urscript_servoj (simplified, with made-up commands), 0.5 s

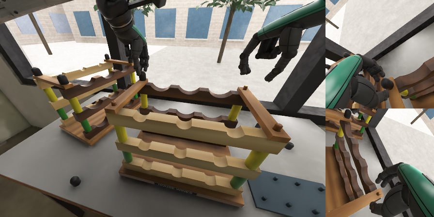R joints 150 68 -98 106 106 -82 16, 497 -246 1112, 1 -1 -100, 90 43 0, 41, tips 14 19 125, 24 75 125, 6 74 125, -10 40 66, -21 39 60. L joints 130 31 -86 83 84 -81 43, 617 68 1085, 1 1 -100, -98 20 -1, 27, tips 15 -25 124, 25 -69 125, 6 -66 124, -10 -40 63, -22 -39 57. Torso joints 146. Base. Head -1 20. Camera 209 -1 1200, 82 -2 -57, -2 -100 1
right: servoj([2.6130, 1.1924, -1.7066, 1.8549, 1.8483, -1.4250, 0.2744])
right: rq_move(146)
right: set_thumb([0.014, 0.019, 0.125])
right: set_index([0.024, 0.075, 0.125])
right: set_middle([0.006, 0.074, 0.125])
right: set_ring([-0.010, 0.040, 0.066])
right: set_little([-0.021, 0.039, 0.060])
left: servoj([2.2677, 0.5345, -1.5048, 1.4547, 1.4702, -1.4171, 0.7435])
left: rq_move(183)
left: set_thumb([0.015, -0.025, 0.124])
left: set_index([0.025, -0.069, 0.125])
left: set_middle([0.006, -0.066, 0.124])
left: set_ring([-0.010, -0.040, 0.063])
left: set_little([-0.022, -0.039, 0.057])
set_torso([0.146])
set_base([0.000, 0.000, 0.0000])
set_head([-0.0186, 0.3432])

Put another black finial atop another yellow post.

right: servoj([2.6091, 1.1942, -1.7096, 1.8596, 1.8458, -1.4209, 0.2761])
right: set_thumb([0.015, 0.018, 0.124])
right: set_middle([0.006, 0.075, 0.125])
right: set_little([-0.021, 0.039, 0.059])
left: servoj([2.2982, 0.5464, -1.4861, 1.4261, 1.5296, -1.4297, 0.6492])
left: rq_move(148)
left: set_thumb([0.015, -0.019, 0.125])
left: set_index([0.024, -0.075, 0.125])
left: set_middle([0.006, -0.074, 0.125])
left: set_ring([-0.010, -0.041, 0.066])
left: set_little([-0.022, -0.039, 0.059])
set_torso([0.148])
set_base([0.000, 0.000, -0.0004])
